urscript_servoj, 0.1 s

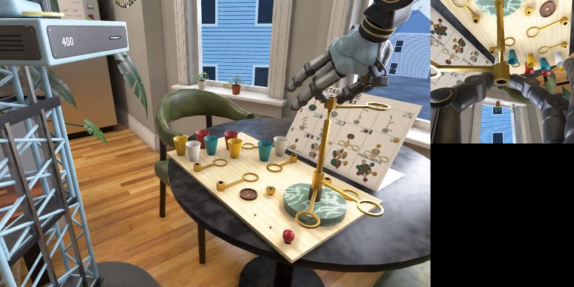R joints -22 57 -39 94 -113 -76 -57, 734 130 341, -15 53 -84, -98 -19 6, 19, tips 0 -23 175, 30 94 177, 0 19 177, -30 94 177. Torso joints 727. Base. Camera 531 -562 513, -11 91 -41, 99 12 -1
servoj([-0.3919, 0.9871, -0.6749, 1.6387, -1.9756, -1.3278, -0.9953])
rq_move(223)
set_thumb([0.000, -0.023, 0.175])
set_index([0.030, 0.094, 0.177])
set_middle([0.000, 0.019, 0.177])
set_ring([-0.030, 0.094, 0.177])
set_torso([0.727])
set_base([0.000, 0.000, 0.0000])

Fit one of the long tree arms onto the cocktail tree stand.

servoj([-0.3844, 1.0111, -0.6622, 1.6368, -1.9602, -1.3107, -1.0116])
rq_move(248)
set_thumb([0.000, -0.015, 0.173])
set_middle([0.000, 0.008, 0.173])
set_ring([-0.030, 0.093, 0.177])
set_base([0.000, 0.000, 0.0003])
